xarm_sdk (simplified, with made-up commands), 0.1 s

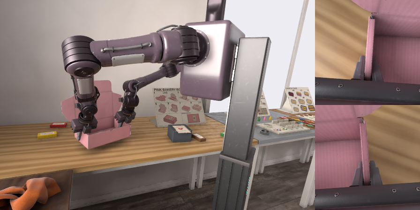R 536 30 867, 47 -11 -87, -19 -98 2, 9. L 581 266 866, 48 -8 -87, -19 -98 -1, 9. Base. Camera -202 769 1261, 53 -81 -23, -83 -56 6
right.set_servo_cartesian([535.6, 30.4, 867.1, 178.4, -29.0, -10.1])
right.set_gripper_position(73)
left.set_servo_cartesian([581.4, 266.3, 866.4, -179.1, -29.2, -11.5])
left.set_gripper_position(73)
base.move(0.0, 0.0, 0.0)

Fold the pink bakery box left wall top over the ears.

right.set_servo_cartesian([536.6, 29.7, 866.7, 177.2, -29.2, -9.6])
right.set_gripper_position(56)
left.set_servo_cartesian([582.8, 267.4, 865.4, -178.0, -28.8, -12.0])
left.set_gripper_position(56)
base.move(0.0, -0.1, 0.0)
